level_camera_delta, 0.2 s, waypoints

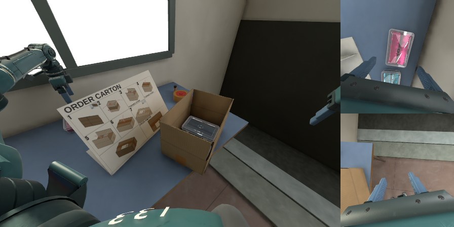R 443 235 240, 19 94 28, 82 0 -57, 60. L -496 323 523, 0 100 1, -54 -1 84, 110. Base. Head 23 39. Camera 493, 0 63 78, 100 0 0

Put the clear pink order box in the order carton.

R500500500 L476540486498494501500 B500500500 E499500
